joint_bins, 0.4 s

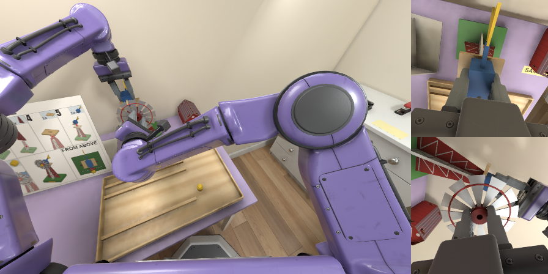R joints 132 -14 69 98 17 84 152, 489 218 214, 94 33 -14, -7 55 83, 25. L joints 130 29 53 55 -12 -122 83, 605 288 230, 0 -1 -100, 39 -92 0, 33. Torso joints 582. Base. Camera 129 -2 516, 67 -2 -74, -3 -100 0

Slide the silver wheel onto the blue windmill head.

98 126 133 102 93 124 108 0 128 128 128 128 128 128 128 63 128 128 128 128
